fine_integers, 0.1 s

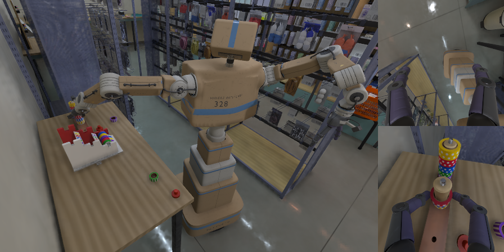R -311 -807 90, -67 -31 -67, -42 91 0, 41, tips 0 -29 146, 0 29 146. L 453 280 235, 0 0 -100, 0 -100 0, 126, tips 0 75 146, 0 -74 147. Base. Camera 830 -544 772, -74 31 -60, 35 93 5
-31139,-80659,8959,5014,-22575,2220,4108,0,-2870,14562,0,2898,14605,45317,27957,23460,-31397,8,29,12610,0,7455,14602,0,-7404,14656,0,0,0

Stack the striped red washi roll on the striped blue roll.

-31148,-80704,10746,5014,-22573,2223,5421,0,-3771,14559,0,3748,14603,45316,27964,23460,-31405,6,28,12610,0,7455,14602,0,-7404,14656,-1,-1,-1
